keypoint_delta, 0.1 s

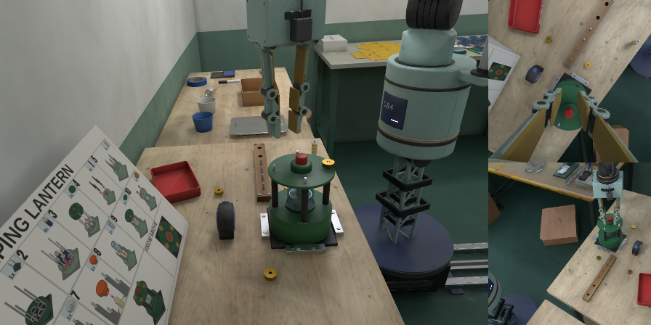R 66 288 666, -1 100 0, 90 1 43, 36. Base. Camera 525, -3 49 87, 100 6 0

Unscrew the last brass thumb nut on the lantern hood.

R545501473498501516507499484 B500500500
